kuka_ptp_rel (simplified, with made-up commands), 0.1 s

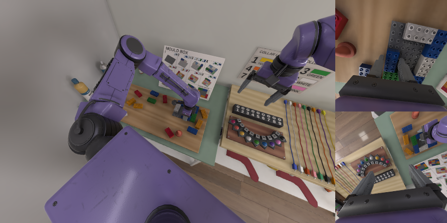R joints 135 10 49 77 114 93 -163, 538 -56 355, 0 0 -100, 0 100 0, 94. L joints 105 32 43 104 -69 -58 5, 462 164 42, 0 0 -100, 96 26 0, 41. Torso joints 762. Base. Head 38 59. Camera 104 41 704, 40 31 -86, 61 -79 0

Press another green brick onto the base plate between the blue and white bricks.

R: PTP_REL {A1 -0.02, A2 -0.09, A3 0.01, A4 -0.08, A5 0.00, A6 0.04, A7 0.00}
L: PTP_REL {A1 1.73, A2 3.26, A3 -1.27, A4 1.66, A5 -0.14, A6 -0.43, A7 -1.81}
L: GRIP(51.6)
